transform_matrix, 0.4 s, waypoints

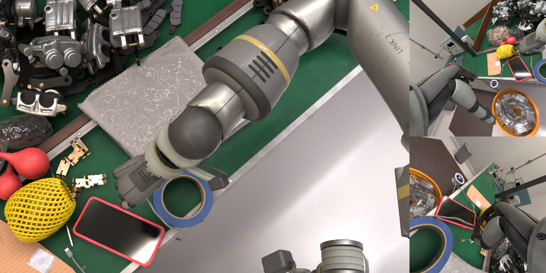R 610 -240 107, 19 -20 -96, 72 69 0, 0, tips 15 34 91, 16 45 92, 5 38 54, -8 35 48, -18 35 44. L 509 -34 281, 0 0 -100, -100 0 0, 81, tips 13 10 103, 18 -89 104, 3 -90 105, -11 -90 102, -24 -88 86. Camera 483 -43 849, 3 -38 -93, -100 -6 -1
right matrix: -0.662 0.724 0.195 0.610 0.695 0.690 -0.203 -0.240 -0.281 0.001 -0.960 0.107; gripper: 0.000; thumb: 0.015 0.034 0.091; index: 0.016 0.045 0.092; middle: 0.005 0.038 0.054; ring: -0.008 0.035 0.048; little: -0.018 0.035 0.044
left matrix: 0.001 -1.000 -0.001 0.509 -1.000 -0.001 0.000 -0.034 0.000 0.001 -1.000 0.281; gripper: 0.081; thumb: 0.013 0.010 0.103; index: 0.018 -0.089 0.104; middle: 0.003 -0.090 0.105; ring: -0.011 -0.090 0.102; little: -0.024 -0.088 0.086

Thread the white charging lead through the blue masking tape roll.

right matrix: -0.687 0.675 0.268 0.563 0.628 0.737 -0.249 -0.216 -0.365 -0.003 -0.931 0.138; thumb: 0.015 0.039 0.089; index: 0.016 0.041 0.090; ring: -0.009 0.035 0.048
